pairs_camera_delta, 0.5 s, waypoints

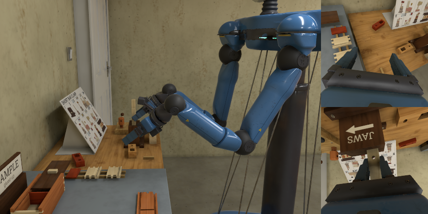R -131 52 1503, -79 60 11, 4 23 -97, 32. L -104 114 1117, -69 55 47, 44 -20 88, 94. Base. Camera 540, 0 -97 -23

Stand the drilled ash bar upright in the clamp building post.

R: position x=+0 y=+7 z=+2 grip=-14
